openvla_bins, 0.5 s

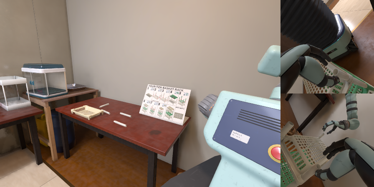R 734 619 636, -10 80 60, -11 -61 79, 38, tips 13 14 104, 20 65 106, 5 65 106. L 663 545 905, -10 98 17, 60 -7 79, 38, tips 12 -14 104, 20 -65 105, 5 -65 105. Base. Camera 1109, 2 -97 -24

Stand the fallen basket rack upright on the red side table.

128 140 131 130 128 127 120 128 128 128 128 128 128 128 128 128 128 137 130 129 128 129 121 128 128 128 128 128 128 128 128 128 128 128 128
